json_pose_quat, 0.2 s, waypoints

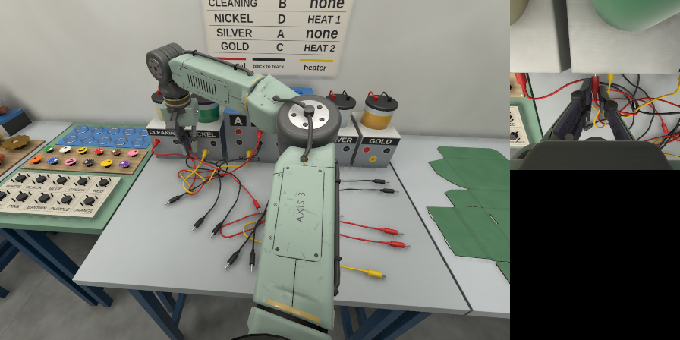R 800 234 885, 9 1 -100, 0 -100 -1, 10. Base. Camera 239 5 1300, 75 5 -66, 6 -100 0
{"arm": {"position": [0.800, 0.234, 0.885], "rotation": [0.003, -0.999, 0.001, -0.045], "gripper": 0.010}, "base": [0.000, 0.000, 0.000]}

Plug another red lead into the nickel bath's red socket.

{"arm": {"position": [0.812, 0.234, 0.885], "rotation": [0.004, -0.999, 0.001, -0.050], "gripper": 0.000}}
